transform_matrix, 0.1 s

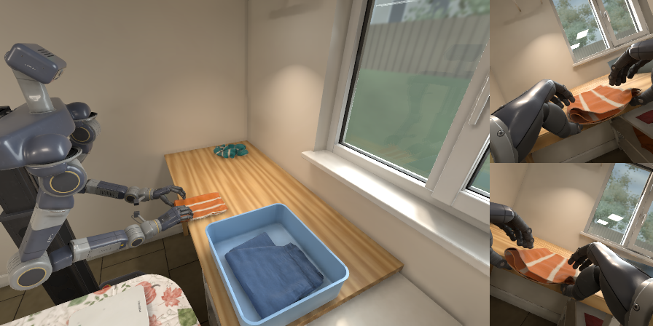R 411 -60 825, 67 37 -64, 69 0 72, 42, tips 15 18 124, 21 76 126, 4 73 126, -13 75 122, -28 76 109. L 412 66 825, 67 -38 -64, -69 0 -73, 44, tips 15 -15 125, 21 -73 125, 4 -74 125, -13 -74 121, -28 -76 109. Base. Camera 324 -935 1542, 37 81 -46, 91 -42 0
right matrix: -0.272 0.690 0.671 0.411 0.928 0.003 0.373 -0.060 0.255 0.724 -0.641 0.825; gripper: 0.042; thumb: 0.015 0.018 0.124; index: 0.021 0.076 0.126; middle: 0.004 0.073 0.126; ring: -0.013 0.075 0.122; little: -0.028 0.076 0.109
left matrix: -0.274 -0.685 0.675 0.412 -0.927 0.000 -0.376 0.066 0.258 -0.728 -0.635 0.825; gripper: 0.044; thumb: 0.015 -0.015 0.125; index: 0.021 -0.073 0.125; middle: 0.004 -0.074 0.125; ring: -0.013 -0.074 0.121; little: -0.028 -0.076 0.109
base: 0.000 0.000 0.000

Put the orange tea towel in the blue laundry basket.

right matrix: -0.264 0.710 0.653 0.411 0.927 0.000 0.375 -0.060 0.266 0.705 -0.658 0.824; gripper: 0.033; thumb: 0.015 0.022 0.124; index: 0.021 0.070 0.126; middle: 0.004 0.067 0.126; ring: -0.013 0.069 0.122; little: -0.028 0.071 0.109
left matrix: -0.263 -0.714 0.649 0.411 -0.926 -0.001 -0.377 0.066 0.270 -0.700 -0.661 0.823; gripper: 0.035; thumb: 0.015 -0.020 0.125; index: 0.021 -0.068 0.125; middle: 0.004 -0.069 0.125; ring: -0.013 -0.069 0.121; little: -0.028 -0.072 0.109
